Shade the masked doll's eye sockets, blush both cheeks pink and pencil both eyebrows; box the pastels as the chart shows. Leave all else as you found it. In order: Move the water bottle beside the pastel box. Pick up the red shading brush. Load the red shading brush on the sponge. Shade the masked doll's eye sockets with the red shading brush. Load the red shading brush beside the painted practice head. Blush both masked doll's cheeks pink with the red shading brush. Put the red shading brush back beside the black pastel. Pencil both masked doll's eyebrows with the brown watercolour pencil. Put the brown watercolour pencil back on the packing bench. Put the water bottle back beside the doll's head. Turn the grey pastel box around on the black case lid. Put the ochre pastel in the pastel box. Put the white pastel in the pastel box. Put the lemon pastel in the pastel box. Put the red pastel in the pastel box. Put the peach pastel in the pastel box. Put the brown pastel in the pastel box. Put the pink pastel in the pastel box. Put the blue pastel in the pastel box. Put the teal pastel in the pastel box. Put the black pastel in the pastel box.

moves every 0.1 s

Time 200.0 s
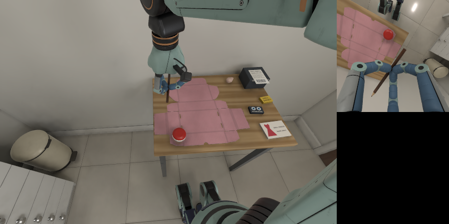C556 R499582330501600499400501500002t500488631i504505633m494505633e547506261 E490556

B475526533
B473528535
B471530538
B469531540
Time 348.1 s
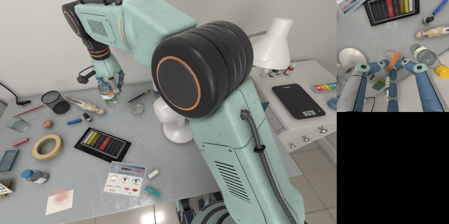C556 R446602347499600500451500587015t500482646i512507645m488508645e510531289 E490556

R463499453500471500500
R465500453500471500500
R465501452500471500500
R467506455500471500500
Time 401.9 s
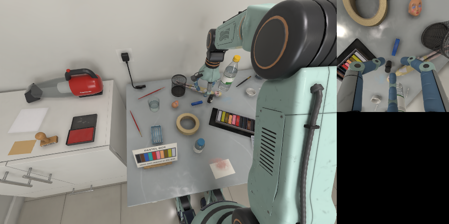C556 R544632375499600497492503600041t500471646i525514647m475514646e547527300 E490556

R484518512504477500500
R488513508503484500500
R493508505502490500500
hold
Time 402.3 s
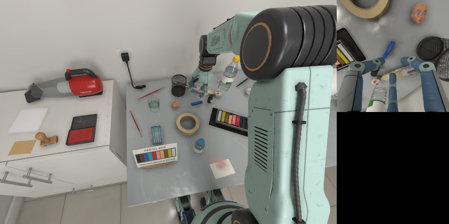C556 R539637378500600500470500596041t500471646i525514647m475514646e545531303 E490556

R500501500500499500500
R500500500
hold
hold
R501510497499500500500
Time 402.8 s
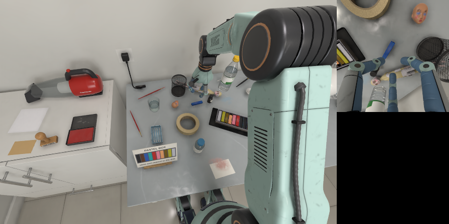C556 R539637378500600500470500595041t500471646i525514647m475514646e545531304 E490556

R502521493498501500500
R503528492498501499500
R503529493498501499500
R501526496
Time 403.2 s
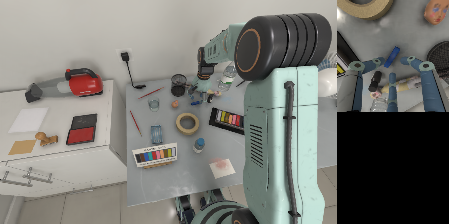C556 R541649375501600497472503596041t500471646i525514647m475514646e545534307 E490556

R500519498
R500510499
hold
hold
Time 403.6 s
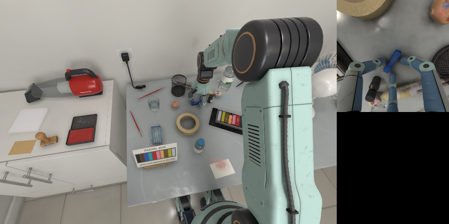C556 R540653375501600497472503596041t500471646i525514647m475514646e545537309 E490556

Rt500511500i490494500m510495500
hold
Rt500505500i495498500m505498500
Rt500503499i494497498m505497498
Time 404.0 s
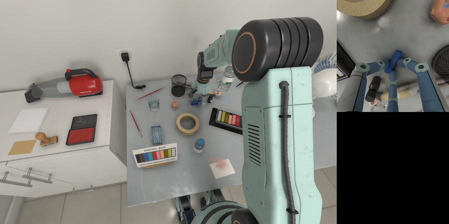C556 R540653375501600497472503596023t500480646i517510646m483510646e545536309 E490556

Rt500506497i491495496m508495496
hold
Ri495496498
Rt500506498i498497499m502497499
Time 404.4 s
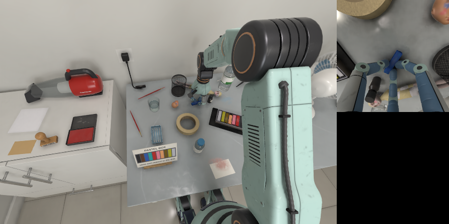C556 R541653375501600497472503596015t500482645i511508644m488508644e545537309 E490556

hold
Ri499496499
hold
R499494500
R498483500
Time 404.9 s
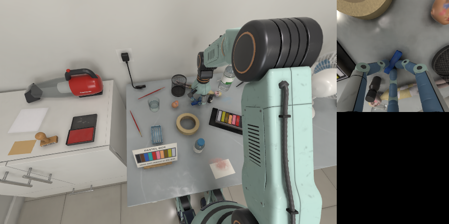C556 R540652375501600497472503596015t500482646i512508645m488508644e545536309 E490556

R495473500i499495498m501496499
R490468501
R485466501
R483466501
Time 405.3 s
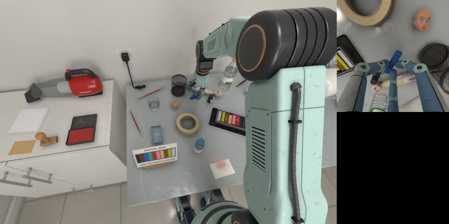C556 R537641375501600497472503596015t500482646i512507644m488508644e543531304 E490556

R485467498500501500500
R488468493500503500500i499496499m500496499
R498477482500509500500
R512489466500518500500
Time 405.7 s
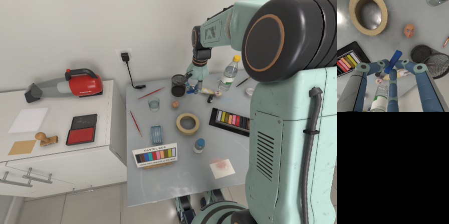C556 R532626371501600497478503597015t500482646i512507645m488508644e543524296 E490556

R523498454500524500500
R527502448500527499500
R528503450500528499500t500507497i500496499m499496500
R528503457500529499500
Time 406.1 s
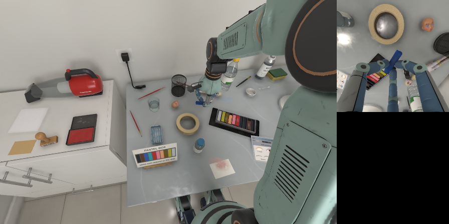C556 R543627351500600498516502599015t500482646i512507645m488508644e547514281 E490556

R529503465500531499500
R526503475500532499500
R526504480499533499500
R526504482500533499500
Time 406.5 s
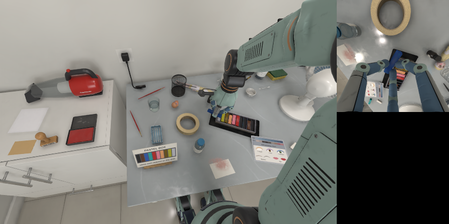C556 R554628338500600499560501580015t500482646i512507645m487508645e550510273 E490556

R526504482500534499500
R525503483500533499500
R526504485500534499500
R526503490500534499500
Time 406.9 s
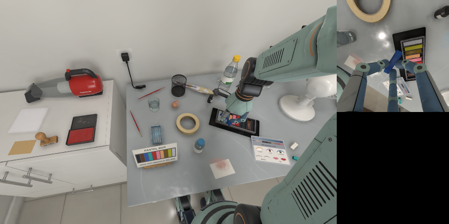C556 R566630331500600499592500540015t500482646i512507645m487508645e551508269 E490556

R530503499500533499500
R536504510500533499500
R538504519500532500500
R535504522501529500500
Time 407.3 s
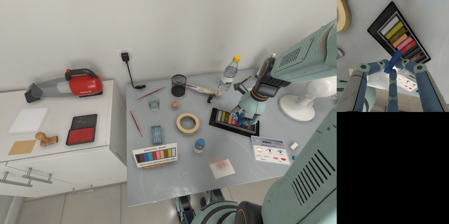C556 R580631334499600499600501491015t500482646i512507645m487508645e556511275 E490556

R529503519501523499500
R521502514500517499500
R511501508500509499500i501496500m500495499
R504501503
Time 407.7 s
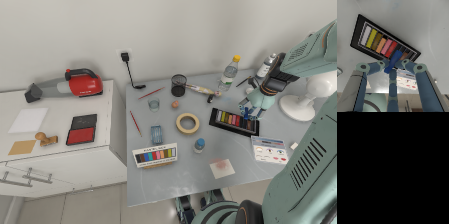C556 R590632340499600500594500465015t500482646i512508645m487508645e560514281 E490556

R501500501
Rt500505498i496497498m504498498
hold
hold
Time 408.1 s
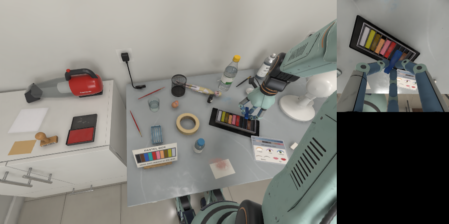C556 R590632340500600500594500465015t500482646i511508645m489508644e560514281 E490556

R501502500496500498500t500506498m503496498
R503506500492499496500
R506510500488498494500
R507512500484498492500
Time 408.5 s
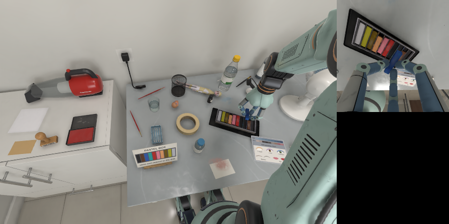C556 R592635340505599489594492467014t500482646i511508645m489508644e561517286 E490556

R508514499481497491500
R508515500481497491500
R507513500483498492500i497495498m502495499
R504511500487499494500
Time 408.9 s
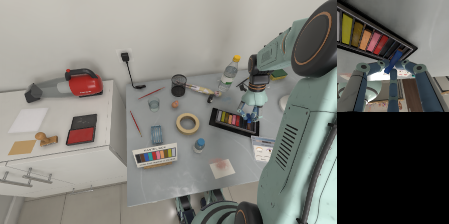C556 R595640339518591464593472475014t500482646i511508645m489508644e562527299 E490556

R502511499493499497500i497496498m503497499
R502512499
R501511500
R500509500500500500500
